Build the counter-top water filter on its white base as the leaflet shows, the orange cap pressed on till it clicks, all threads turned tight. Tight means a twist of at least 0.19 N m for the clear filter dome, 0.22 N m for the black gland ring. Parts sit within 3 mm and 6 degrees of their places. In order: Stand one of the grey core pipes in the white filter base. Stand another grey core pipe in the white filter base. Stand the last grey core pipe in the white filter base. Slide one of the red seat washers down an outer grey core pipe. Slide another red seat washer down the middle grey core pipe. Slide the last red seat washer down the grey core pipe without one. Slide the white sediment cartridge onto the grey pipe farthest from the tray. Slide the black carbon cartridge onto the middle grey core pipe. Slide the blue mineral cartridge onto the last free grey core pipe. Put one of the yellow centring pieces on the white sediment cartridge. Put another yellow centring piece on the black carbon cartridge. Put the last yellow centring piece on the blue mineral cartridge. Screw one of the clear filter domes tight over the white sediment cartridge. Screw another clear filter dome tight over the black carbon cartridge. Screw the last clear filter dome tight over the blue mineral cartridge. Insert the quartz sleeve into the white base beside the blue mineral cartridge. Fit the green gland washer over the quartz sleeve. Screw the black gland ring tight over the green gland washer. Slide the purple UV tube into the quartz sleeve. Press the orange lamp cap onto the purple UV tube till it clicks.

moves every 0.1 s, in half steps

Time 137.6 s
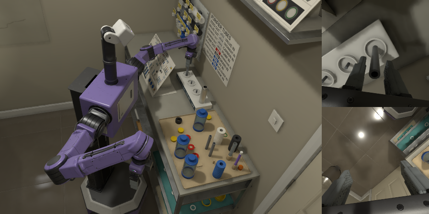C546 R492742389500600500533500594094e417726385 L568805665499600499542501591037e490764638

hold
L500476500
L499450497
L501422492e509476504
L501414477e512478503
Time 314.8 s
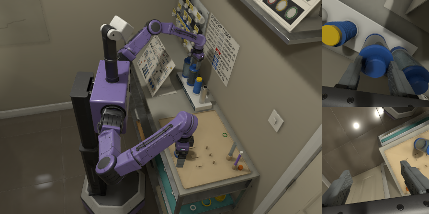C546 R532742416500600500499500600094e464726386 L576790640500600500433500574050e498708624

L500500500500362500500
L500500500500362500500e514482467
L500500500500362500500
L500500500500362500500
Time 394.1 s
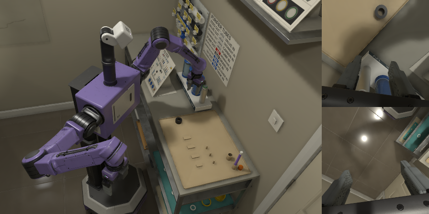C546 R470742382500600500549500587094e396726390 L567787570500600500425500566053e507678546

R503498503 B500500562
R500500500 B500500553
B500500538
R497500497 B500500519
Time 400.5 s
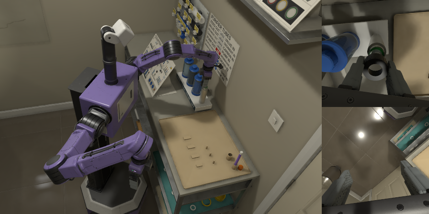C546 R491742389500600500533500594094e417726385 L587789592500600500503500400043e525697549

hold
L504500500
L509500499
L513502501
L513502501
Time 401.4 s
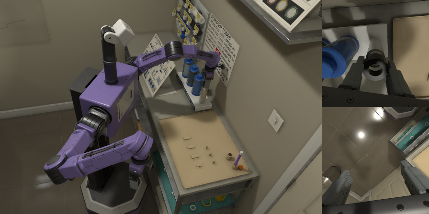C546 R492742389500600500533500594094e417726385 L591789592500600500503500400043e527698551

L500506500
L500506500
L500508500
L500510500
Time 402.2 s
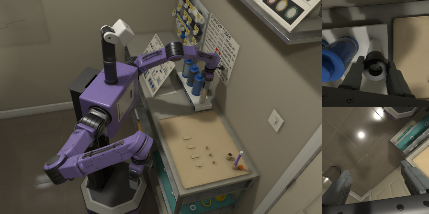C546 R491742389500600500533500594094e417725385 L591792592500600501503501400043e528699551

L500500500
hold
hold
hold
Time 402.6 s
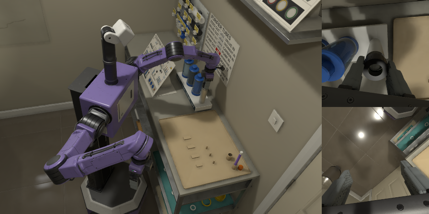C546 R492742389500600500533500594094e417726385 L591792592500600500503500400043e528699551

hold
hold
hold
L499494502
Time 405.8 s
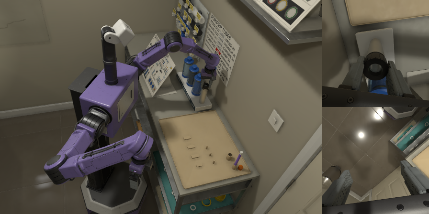C546 R492742389500600500533500594094e417726385 L591793592500600500401500513043e525693564

L498500499500640500500
L498500499500640500500
L498500499500640500500
L496500498500638500500
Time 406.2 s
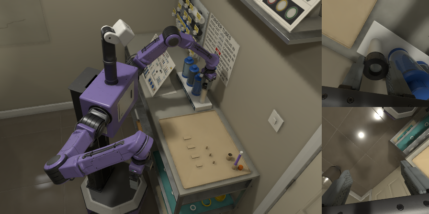C546 R492742389500600500533500594094e417726385 L591793592500600500447500585043e523691574

L496500498499638502500
L496500498499638502500
L496500498500638500500
L496500498500638500500
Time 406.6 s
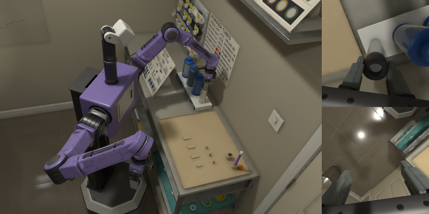C546 R492742389500600500533500594094e417726385 L591793592500600500530500595043e521691585

L496500500500640500500
L496500500500640500500
L496500500500640500500
L496500500500638500500
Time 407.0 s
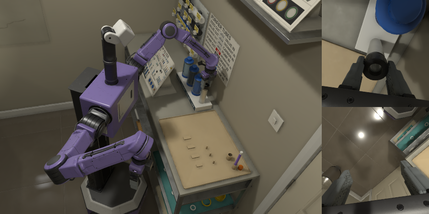C546 R492742389500600500534500594094e417726385 L591793592500600500593500538043e519694597

L497498501500638500500
L497498501500638500500
L497498501500638500500
L497498501500638500500
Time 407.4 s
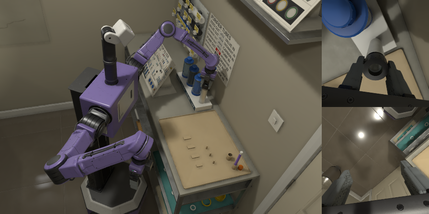C546 R492742389500600500533500594094e417726385 L591793592499600500588501453043e517700608

L497498501500638500500
L497498501500636500500e491550553
L498498499500620500500
L498498499500598500500
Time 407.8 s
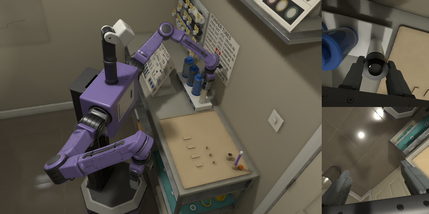C546 R492742389500600500533500594094e417726385 L591794592500600501527501404043e516709617

L498498499500562500500
hold
hold
hold
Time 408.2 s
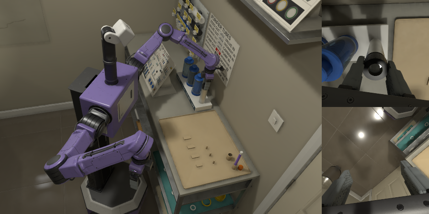C546 R492742389500600500533500594094e417726385 L591794592500600500508501400043e516711619

L500498500500470500513
L500498500500436500500
L500498500500398500500e505466472
L500500500500378500500
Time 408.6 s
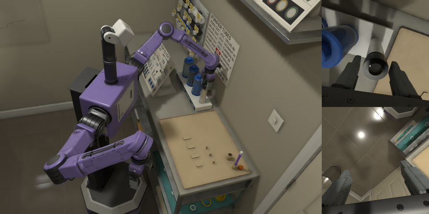C546 R491742389500600500533500594094e417726385 L591793592500600500549500413056e516708616

L500500500500366500500
L499500502500362500500
L500498500500362500500
L500498500500362500500e508464443
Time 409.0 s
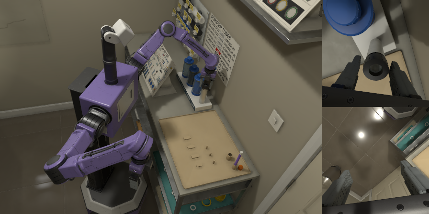C546 R492742389500600500533500594094e417726385 L591793592500600500598500481056e518700607

L500498500500362500500
L500500500500362500500
L500500500500362500500
L500500500499362502500
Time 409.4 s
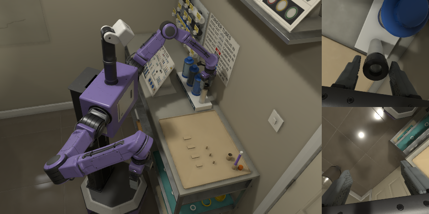C546 R492742389500600500533500594094e417726385 L591793592500600500577500564056e519694595

L500500500499362502500
L500500500500362500500
L502500501500362500500
L499500502500364500500
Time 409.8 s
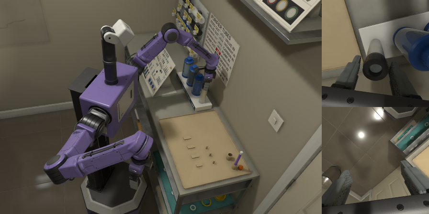C546 R492742389500600500533500594094e417726385 L591793592500600500500500600056e522691583

L499500502500364500500
L500500500500362500500
L500500500500362500500
L500500500500362500500
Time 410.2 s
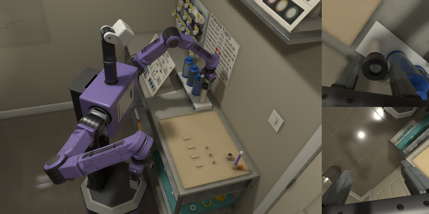C546 R492742389500600500533500594094e417726385 L591793592500600500423500564056e524692572

L500500500500362500500
L499500502500362500500
L499498502500362500500
L500500500500364500500
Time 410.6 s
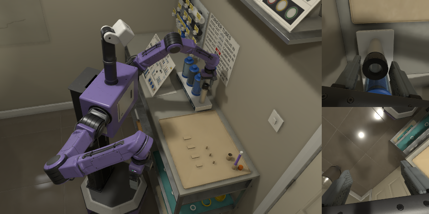C546 R492742389500600500533500594094e417726385 L591793592500600500402500482056e526694562

L500500500500364500500
L500500500500362500500
L500500500500362500500
L500500500500364500500
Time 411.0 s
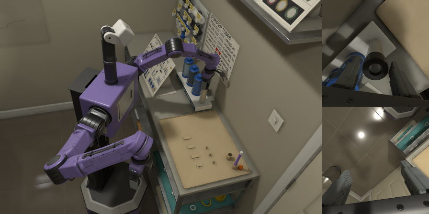C546 R492742389500600500533500594094e417726385 L591793592500600500450500413056e527697555

L500500500500380500500
L500500500500402500500
L499500502500440500500
L500500500500476500460
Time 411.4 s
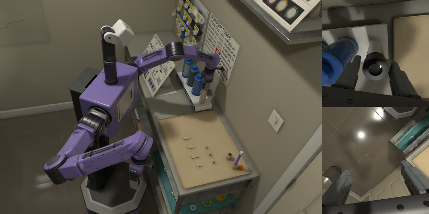C546 R492742389500600500533500594094e417726385 L591793592500600500503500400054e528700552

L499500502500524500460
L499500502500562500460e497494507
L499500502500600500490
L500500500500622500490
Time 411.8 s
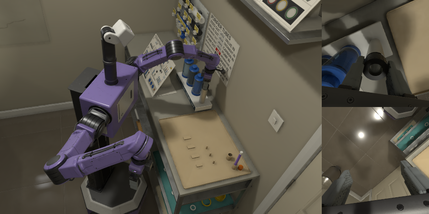C546 R492742389500600500534500594094e417726385 L591793592500600500472500404043e528699553

L500500500500634500490
L500500500500636500500
L500500500500636500500
L500500500500636500500
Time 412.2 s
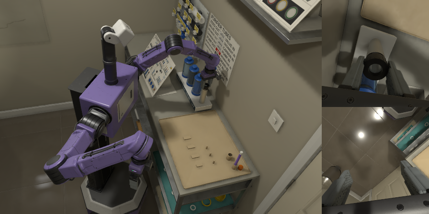C546 R492742389500600500533500594094e417726385 L591793592500600500405500468043e526695560

L500500500500638500500e491484542
L500500500498638499500
L500500500498638499500
L498500499498636499500
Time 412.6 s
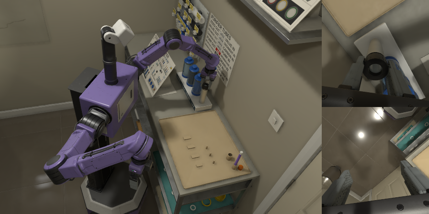C546 R492742389500600500533500594094e417726385 L591794592500600500415500552043e525692568

L498500499498636499500
L498500499500638500500
L498500499500638500500
L498500499499638502500
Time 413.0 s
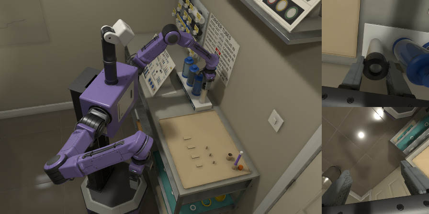C546 R492742389500600500533500594094e417726385 L591794592500600500485500599043e522691579

L498500499499636502500
L497500501499636502500
L497500501500636500500
L497500501500638500500
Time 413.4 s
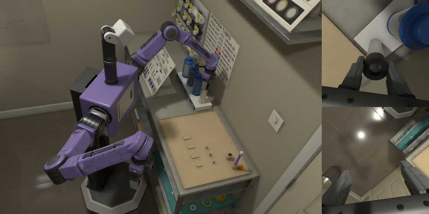C546 R492742389500600500534500594094e417726385 L591794592500600500565500576043e520693590

L497500501499638502500
L497500501499636502500
L497500501500636500500
L499498502500636500500
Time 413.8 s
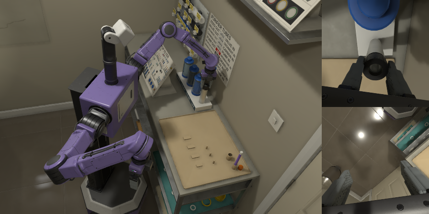C546 R492742389500600500534500594094e417726385 L591794592500600500600500510043e518697602

L500498500500636500500
L500498500500636500500
L500498500500638500500
L500498500500638500500
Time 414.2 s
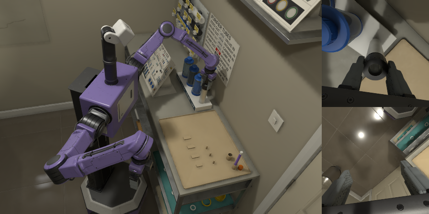C546 R492742389500600500533500594094e417726385 L591794592500600500563500423043e517704612

L500498500500638500500e493552549
L500498500500636500500
L500498500500636500500
L500498500500634500500
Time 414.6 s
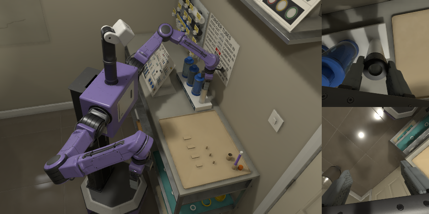C546 R492742389500600500533500594094e417726385 L591794592500600500482500402043e516713620

L500498500500620500500e496552531
L500498500500598500500e496558531
L500498500500560500500
L500498500500528500500
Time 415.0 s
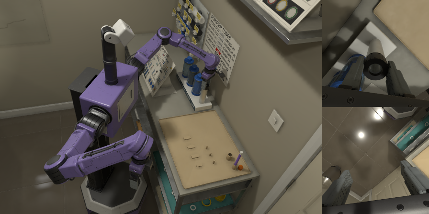C546 R492742389500600500533500594094e417725385 L591794592500600500433500426043e515722625

hold
hold
hold
L500498500500468500513
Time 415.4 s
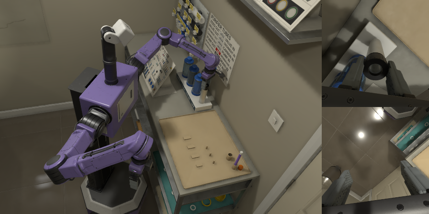C546 R492742389500600500533500594094e417726385 L591794592500600500433500426045e515722625

L500498500500434500500e500488496
L500500500500398500500
L500500500500378500500
L500500500500366500500
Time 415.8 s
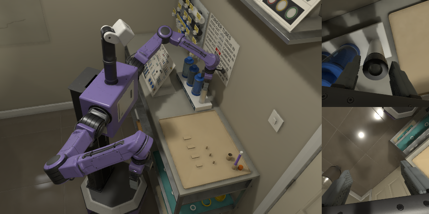C546 R492742389500600500533500594094e417726385 L591794592500600500490500400056e516719623

L500500500500362500500
L498500499500362500500e503456471
L500498500500362500500
L500498500500362500500
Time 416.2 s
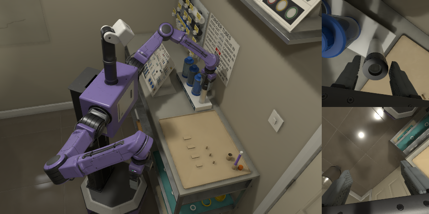C546 R492742389500600500533500594094e417726385 L591794592500600500570500429056e516710618

L500498500500362500500e507454457
L500500500500362500500
L498500499500362500500
L499500502500362500500
